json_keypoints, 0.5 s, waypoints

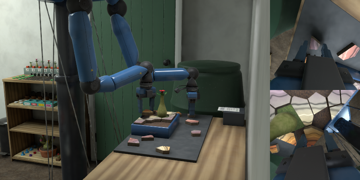R 299 58 99, 0 -1 -100, -73 -68 1, 56. L 505 283 45, 0 0 -100, 29 -96 0, 45. Base. Camera 782 -1490 546, -32 92 -20, 94 33 -1
{"right": {"points": [299.3, 59.0, 219.0, 326.7, 84.3, 98.7, 271.1, 32.5, 99.2]}, "left": {"points": [504.3, 282.7, 164.7, 513.9, 251.5, 44.7, 495.3, 313.9, 44.6]}, "base": [0.0, 0.0, 0.000]}

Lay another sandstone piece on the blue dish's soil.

{"right": {"points": [298.7, 58.3, 206.2, 322.5, 80.3, 86.0, 274.1, 35.1, 86.4]}, "left": {"points": [504.3, 282.6, 157.8, 514.1, 251.4, 37.8, 495.5, 313.9, 37.8]}, "base": [0.0, -0.1, 0.000]}
